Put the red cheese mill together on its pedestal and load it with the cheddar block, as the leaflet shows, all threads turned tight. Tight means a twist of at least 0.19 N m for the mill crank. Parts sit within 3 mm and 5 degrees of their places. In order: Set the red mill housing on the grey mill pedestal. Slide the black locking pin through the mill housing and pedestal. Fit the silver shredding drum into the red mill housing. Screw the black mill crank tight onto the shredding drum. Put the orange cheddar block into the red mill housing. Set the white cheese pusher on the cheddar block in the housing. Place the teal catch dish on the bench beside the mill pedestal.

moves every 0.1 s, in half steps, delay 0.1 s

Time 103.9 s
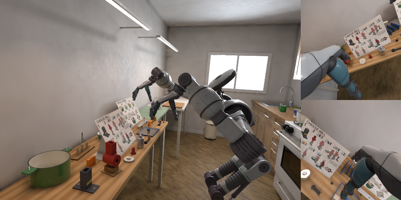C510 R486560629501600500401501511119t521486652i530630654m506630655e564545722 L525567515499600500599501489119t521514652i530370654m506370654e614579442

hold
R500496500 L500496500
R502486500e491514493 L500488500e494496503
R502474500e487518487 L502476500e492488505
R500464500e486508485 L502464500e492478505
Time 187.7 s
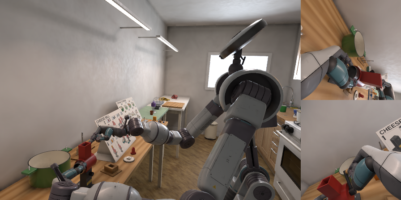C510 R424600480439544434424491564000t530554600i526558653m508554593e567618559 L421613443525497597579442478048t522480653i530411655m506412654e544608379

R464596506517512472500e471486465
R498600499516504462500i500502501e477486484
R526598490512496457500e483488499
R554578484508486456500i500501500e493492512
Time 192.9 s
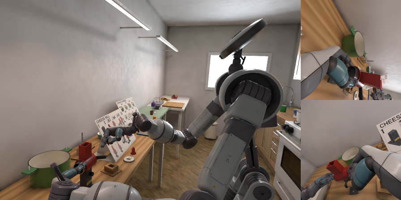C510 R444600475460550423413504548000t530554600i526559653m508554593e574620566 L421613443525497597579442478048t523480654i530413654m507411655e544608379

R504498515i500501500
R512500542
R524512545500498494500
R534534517505492482500e506490542
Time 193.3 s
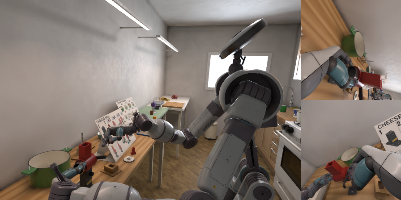C510 R446600480460550423413504549000t530554600i526559653m508554593e577621571 L421613443525497597579442478048t523480654i530413654m507411655e544608379

R533552492509488474500
R524566489512490471500
R508574493514494471500
R493572498515498473500e469484494
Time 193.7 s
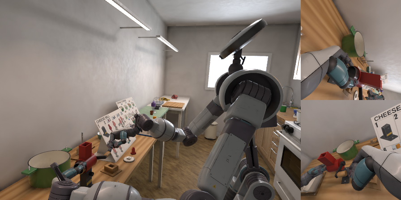C510 R453613480475561425412517544000t530554600i526559653m508554593e575618574 L421613443525497597579442478048t522480654i530413654m507411655e544608379

R484550488511500482500
R486514465505500494500
R492480457497498505500
R501464468495498510500 L502504501i500509498
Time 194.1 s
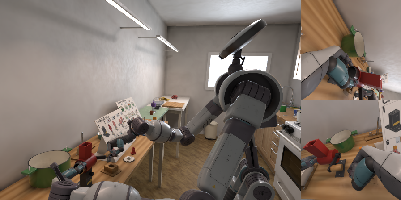C510 R451620475481567428413523544000t530554600i526559653m508554593e570617569 L421613443525497597579442478048t522480654i530413654m507411655e544608379

R502458487492500515500
R499446498489502520500e513506502
R497448503490502517500i500501500e510504505
R499464502495502510500e505500503 Lt492480496i499510498
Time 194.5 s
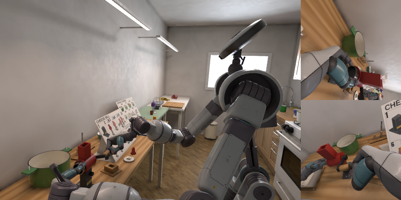C510 R450611472474560425411516543000t530554600i526561654m508554593e572618569 L421613442525497597578442478047t526480654i530413654m507411655e544608379

hold
hold
R504494499i500499500 Lt490481496m500506498
R506496507 Lt495490498i500505499m500503499
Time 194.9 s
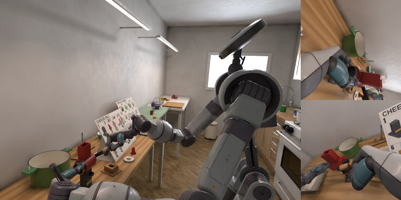C510 R450609472472559424411515544000t530554600i526561654m508554593e572618569 L421613442525497597578442478047t526479654i529412654m506411655e544608379

R509500518i500498499 L505504503t501500500i501500500m501500500
R513506532501498498500i500497499 Lt500501500i500499500m500499500
R516512541503498495500i500498499
R516516549503498495500 Lt499500500i499499500m500499500
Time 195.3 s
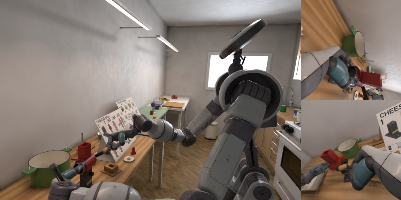C510 R452610477473559424411516543000t530554600i526559653m508554593e575618573 L421613442525497597579442478051t527482654i530411654m507410655e544608379

R518518553502500493500i500501500e520494546 Lt499500500i500499500m500498500
R520516563503500495500 L495500489t499503500i500495500m500495500
R527514580 L490498474t497506500i500489500m500490500
R532512595 L488498458t495506499i500491500
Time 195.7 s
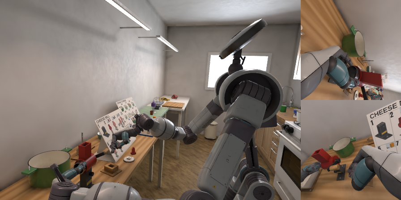C510 R456613490475561425412518544000t530554600i526559653m508554593e582617585 L421614441525497597579443478057t526484654i530407654m506406655e543607379

R533508601e557484581 L484498444t496502500
R531502599 L484478438491502511500t498498500
R529498600 L485440440477504528500m499500500
R531496599 L497406468468506541500t500497500
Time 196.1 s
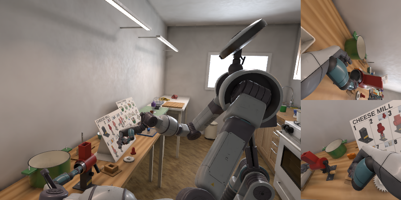C510 R463614511475561425412518544000t530554600i526559653m508554593e594614601 L418610429526503597582446480066t522486653i530400654m506399655e540601374

R532494601e555464576 L514388513463506546500
R532494601e555460576 L530388554464506548500
R530492602 L539394576464506548500
R529494600 L542408588464506548500
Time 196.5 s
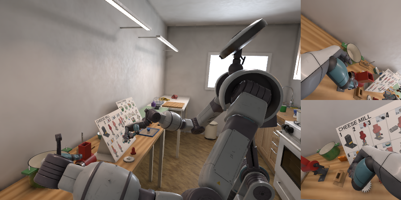C510 R469612530475561425412518544000t530554600i526559653m508554593e603608613 L420591431524533591594469487065t522485653i530400654m505400655e542597366

R527490598 L544414593466506547500
R527490598 L547424599465508546500
R529490600 L549432604465508546500
R530488602e557438559 L553442610466508547500
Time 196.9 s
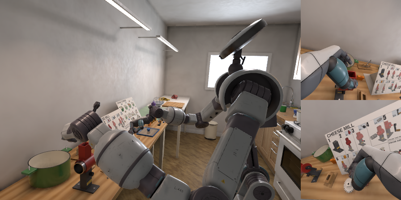C510 R475611551475561425412518543000t530554600i526559653m508554593e615599626 L430574451510563577599500487064t522485653i530400654m505400655e543593361

R530490602 L554450613466506547500
R529490600 L557464617465506546500
R529492600499498498500 L557478619463508546500
R527488600 L557494619464508548500
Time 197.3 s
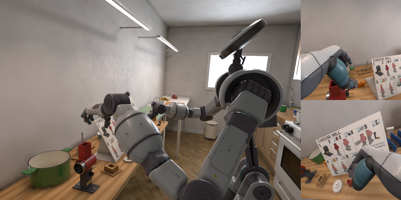C510 R482608573475561425412518543000t530554600i526559653m508554593e628586637 L441564474488581558593530478064t522484653i530400654m505400655e538591364

R527488600 L557512619464508548500
R527490592 L552532606467506543500
R523490581 L541548582471506538500
R516494556 L525546551481504526500
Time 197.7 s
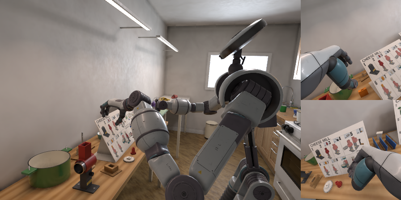C510 R488605596476561425411518543000t530554600i526559653m508554593e639572645 L453567500458584535575554462064t522484653i530400654m505400655e532599380

R505496526 L510524520491502513500
L501506502
hold
hold
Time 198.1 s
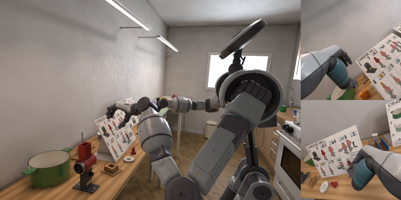C510 R490604601476561425411518543000t530554600i526559653m508554593e640571646 L455572504451582530569558457064t522484653i530400654m505400655e533601382

hold
hold
B501498498
B503495495
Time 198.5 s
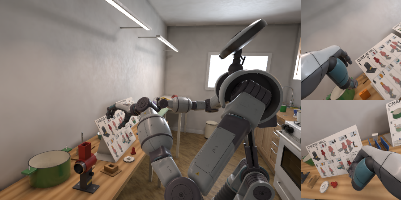C510 R490605601476561425411518543000t530554600i526559653m508554593e640571646 L455572504451582530570558457064t522484653i530400654m505400655e533601382

B505492490
B507488486
B509484482
B512481479
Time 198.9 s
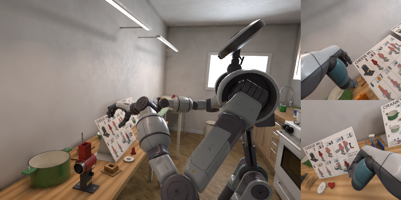C510 R492605610474561426413518546000t530554600i526559653m508554593e646571651 L454572514452582532568558455064t522484653i530400654m505400655e528601391

B513478476
B515476473
B516473469
B518470466
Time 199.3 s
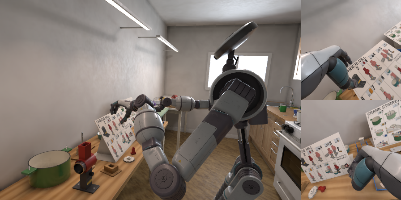C510 R499605631468561428417518552000t530554600i526559653m508554593e656571660 L454572538455582536565558450064t522484653i530400654m505400655e518601411

B519467463
B520466461
B521464459
B522462458
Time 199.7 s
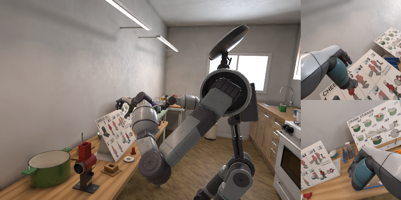C510 R513605660460561432423518561000t530554600i526559653m508554593e672571672 L458572573459582540559557443064t522484653i530400654m505400655e506601440

B522461457
B522460456
B523460454
B524459454
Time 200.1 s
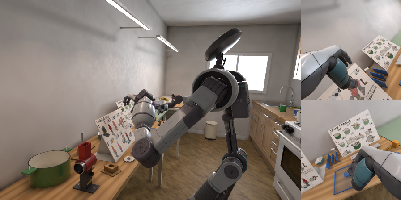C510 R530605689453561437430518569000t530554600i526559653m508554593e687571681 L465572608464582545552557437064t522484653i530400654m505400655e500601467

B523459454
B523460455
B523461456
B522462457
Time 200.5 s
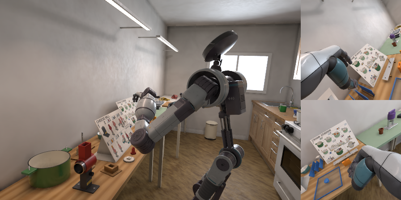C510 R558605723444561445442518579000t530554600i526559653m508554593e715571692 L482572654471582550541557429064t522484653i530400654m505400655e493601513

B521463458
B521464460
B520466462
B518469465
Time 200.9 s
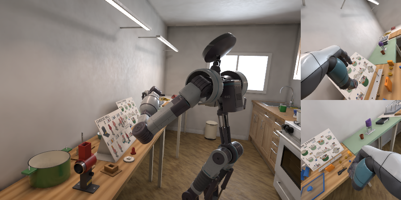C510 R584605747437561452452518586000t530554600i526559653m508554593e736571697 L500572688477582553532557425064t522484653i530400654m505400655e494601546

B517471467
B516474470
B514477473
B512479477
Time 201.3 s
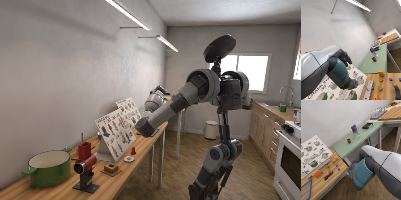C510 R607605764433561458461518590000t530554600i526559653m508554593e751571699 L517572713482582555525557422064t522484653i530400654m505400655e497601571

B510482481
B508486484
B507490488
B505493492
